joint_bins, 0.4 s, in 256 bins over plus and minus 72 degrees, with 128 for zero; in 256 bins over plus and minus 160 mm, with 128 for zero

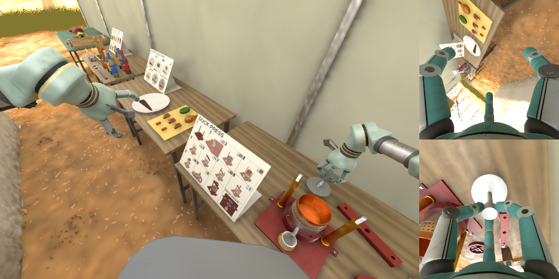R joints 74 51 -91 61 -118 87 -93, 558 -460 134, 0 0 -100, -19 -98 0, 22, tips 0 -19 146, 17 10 146, -16 9 145. L joints 108 66 -91 130 -150 108 -135, 510 341 442, 64 18 -74, -71 -22 -67, 130, tips 0 74 147, 63 -36 147, -63 -36 147. Torso joints 499. Base. Head 6 44. Camera 110 7 738, 71 7 -70, 10 -100 0

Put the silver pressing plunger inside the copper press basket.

146 139 124 156 123 147 133 13 128 130 126 125 127 126 130 126 126 128 128 128 128 128 128 128 235 128 128 128 128 128 128 128 128 128 128 128 128 128 128 128
